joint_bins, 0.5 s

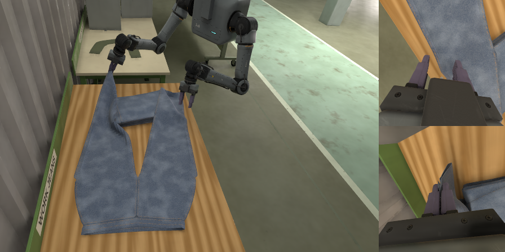R joints 27 11 -13 92 -5 -100 -38, 611 -277 988, 31 -24 -92, -72 57 -39, 7. L joints 7 19 -21 120 18 -108 22, 467 241 972, 29 15 -95, 30 -95 -6, 50. Torso joints 494. Base. Camera 1366 1028 1810, -60 -49 -64, -70 70 12

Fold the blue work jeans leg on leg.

125 136 119 135 130 132 137 13 131 130 165 110 145 123 135 136 128 128 128 128
